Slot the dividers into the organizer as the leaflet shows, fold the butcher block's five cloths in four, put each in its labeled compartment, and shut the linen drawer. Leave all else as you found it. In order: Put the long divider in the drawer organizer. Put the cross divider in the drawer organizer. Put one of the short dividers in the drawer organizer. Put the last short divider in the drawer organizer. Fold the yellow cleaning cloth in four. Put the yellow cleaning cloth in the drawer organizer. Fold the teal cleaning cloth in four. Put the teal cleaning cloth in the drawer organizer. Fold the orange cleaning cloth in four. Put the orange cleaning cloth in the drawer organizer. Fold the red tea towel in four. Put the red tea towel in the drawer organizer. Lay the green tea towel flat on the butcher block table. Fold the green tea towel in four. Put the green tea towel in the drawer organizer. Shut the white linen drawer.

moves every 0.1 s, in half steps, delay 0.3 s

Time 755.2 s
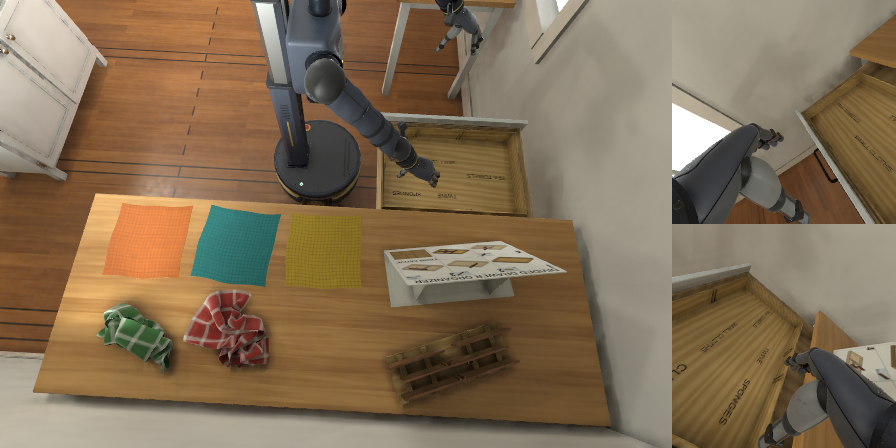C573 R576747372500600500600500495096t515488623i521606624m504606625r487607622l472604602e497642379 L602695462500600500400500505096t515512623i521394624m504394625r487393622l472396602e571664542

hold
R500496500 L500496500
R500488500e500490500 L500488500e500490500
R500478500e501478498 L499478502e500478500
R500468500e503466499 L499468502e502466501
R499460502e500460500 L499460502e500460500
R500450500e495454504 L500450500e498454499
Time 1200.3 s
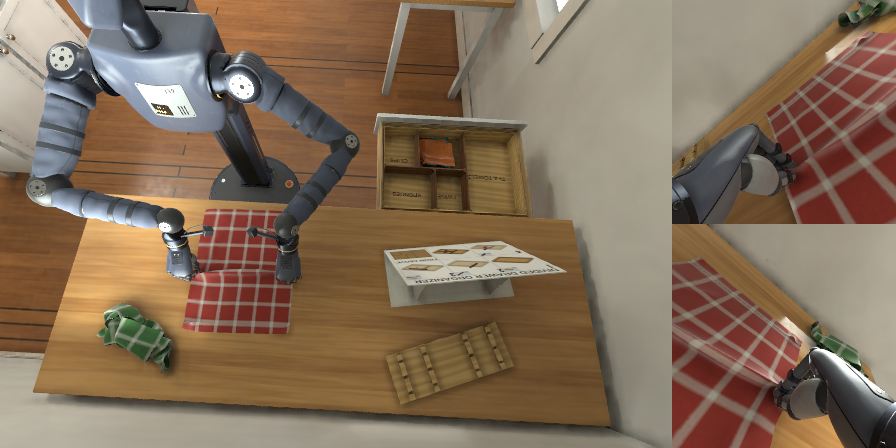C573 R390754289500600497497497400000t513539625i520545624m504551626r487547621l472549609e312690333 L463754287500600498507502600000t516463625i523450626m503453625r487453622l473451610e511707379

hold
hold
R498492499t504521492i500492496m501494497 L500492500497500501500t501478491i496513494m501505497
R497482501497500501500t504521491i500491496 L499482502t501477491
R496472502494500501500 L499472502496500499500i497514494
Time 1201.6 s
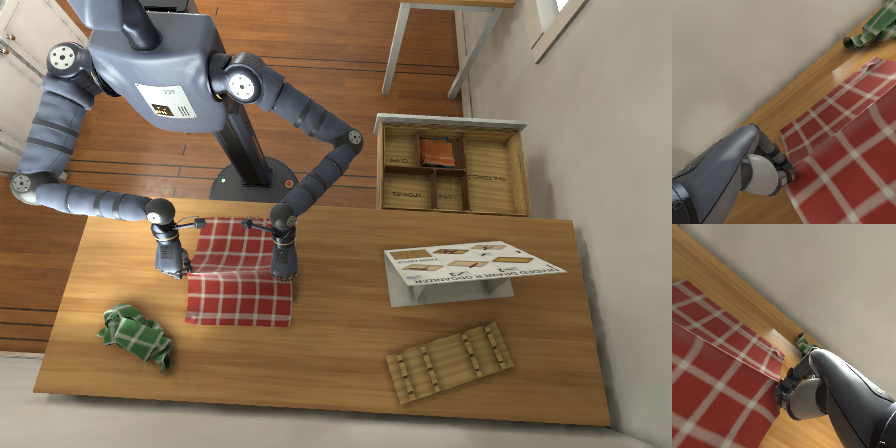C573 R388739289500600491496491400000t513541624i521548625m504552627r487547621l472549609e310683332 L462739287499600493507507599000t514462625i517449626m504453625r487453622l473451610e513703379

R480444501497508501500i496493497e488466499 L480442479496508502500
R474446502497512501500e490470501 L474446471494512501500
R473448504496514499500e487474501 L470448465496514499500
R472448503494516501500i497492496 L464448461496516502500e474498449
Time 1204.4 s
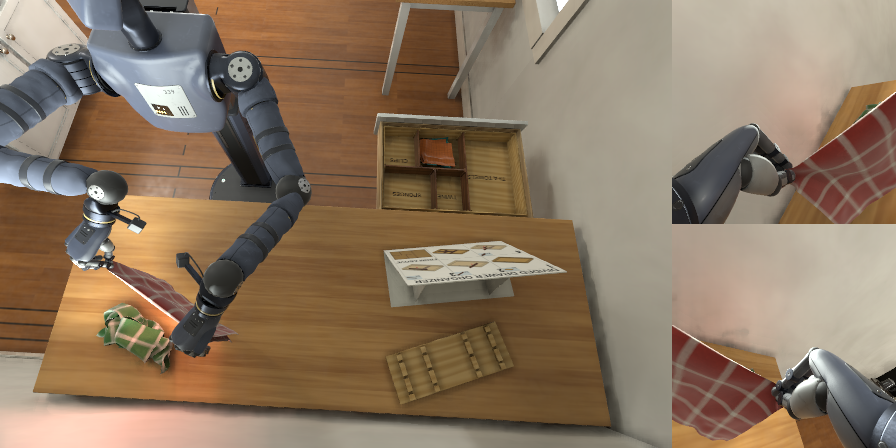C573 R361690283483596476444471422000t513543623i523545624m503553627r487547621l472549609e306642335 L422690241483596478558527577000t515463625i517449626m504453625r487453622l473451610e475688331

hold
hold
hold
hold
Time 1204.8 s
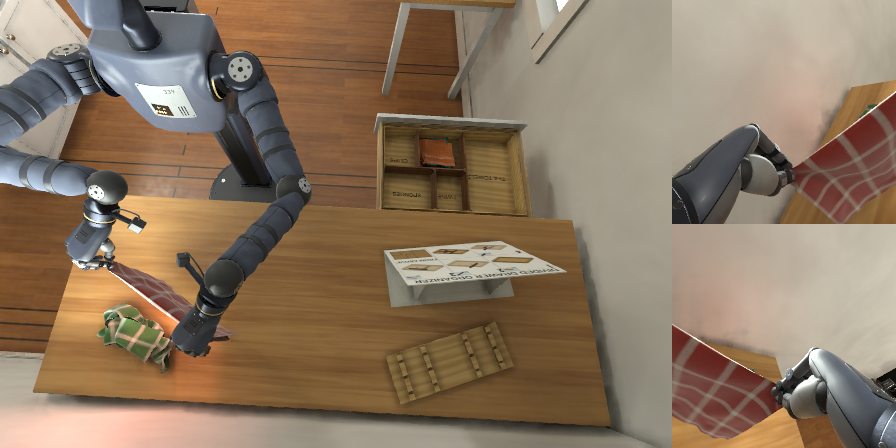C573 R361690283483596476445471422000t513543623i523545624m503553627r487547621l472549609e306642335 L422690241483596478558527577000t515463625i517449626m504453625r487453622l473451610e476688332

hold
hold
hold
hold
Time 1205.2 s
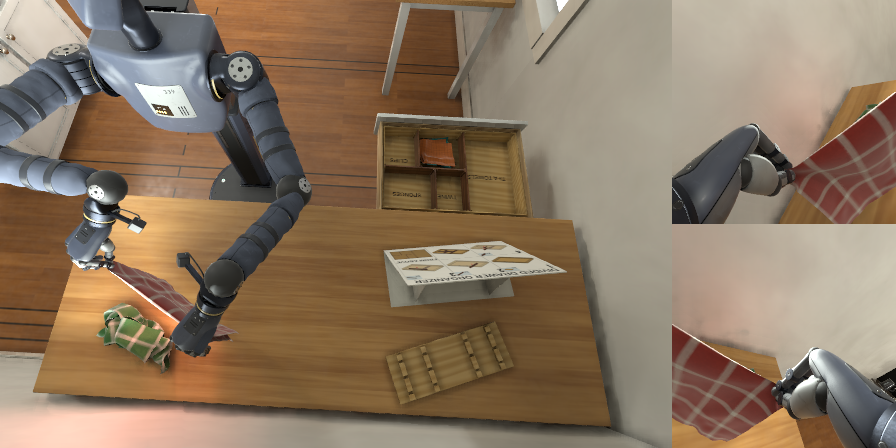C573 R361690283483596476445471422000t513543623i523545624m503553627r487547621l472549609e306642335 L422690241483596478558527577000t515463625i517449626m504453625r487453622l473451610e476688332

hold
hold
R498508499t504516493i497492496e499496502 L500508500
R498516499501500498500t504515494i497493497e501492503 L498516499501500498500t502478492
R500524500504500498500t503515494m501492496e501490503 L498524499502500497500t502479492i502514495
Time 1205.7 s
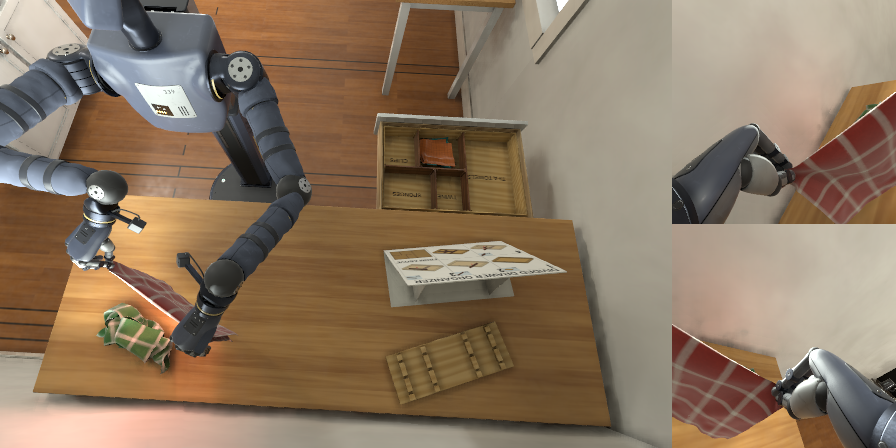C573 R361690283483596477445471422000t513543623i523545624m503553627r487547621l472549609e306642335 L422690241483596478558527577000t515463625i517449626m504453625r487453622l473451610e476688332

R499528502504500498500t503514494e503500499 L500530500504500498500m500505498
R502534504504500498500e501512496 L502536504504500498500t502480493
R506538509t503514495i497493497e503520492 L506540509i502513495
R513540516502500497500t503513495e508520491 L510538517502500497500
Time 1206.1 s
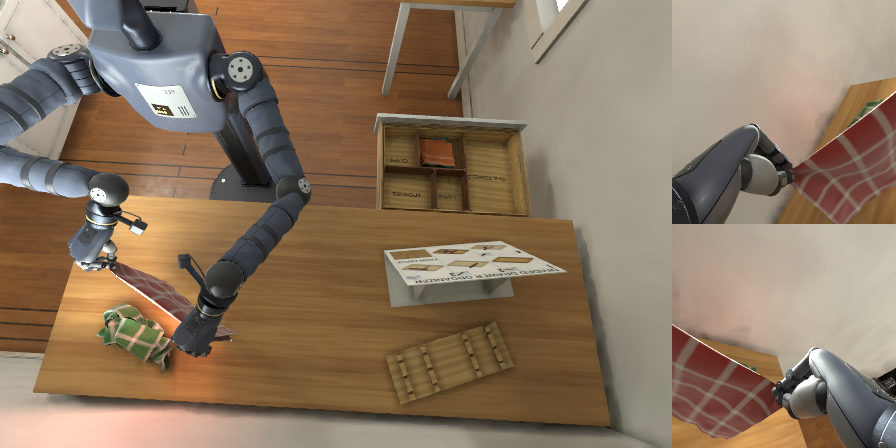C573 R361694283484596478444473421000t513543623i523545624m503553627r487547621l472549609e306641336 L422693241484596479558526577000t515463625i517449626m504453625r487453622l473451610e475689332

R517540526504500498500e511520491 L518540524
R523536534504500498500e516516491 L524534533504500498500
R526530539e522502493 L528532541504500498500
R530526542504500498500e532486495 L529528543504502498500
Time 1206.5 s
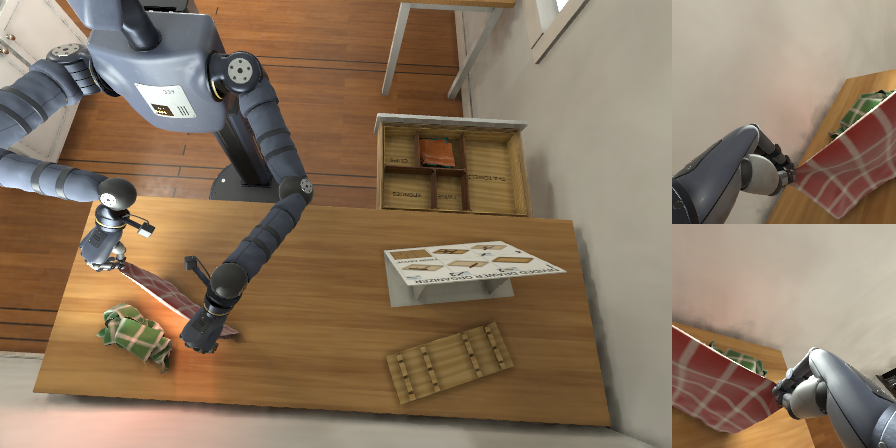C573 R362702285486597480444475421000t513543623i522546624m503553627r487547621l472549609e307644334 L423702242486597481559523578000t517463625i521450625m504454625r487453622l473451610e477693334

R531524543e531492494 L530526544504500498500
R530526544504500498500e527508492 L531524543504500498500
R530528544504500498500e528518490 L530526542
R529528543504500498500m501492496e528518490 L527530542504500498500
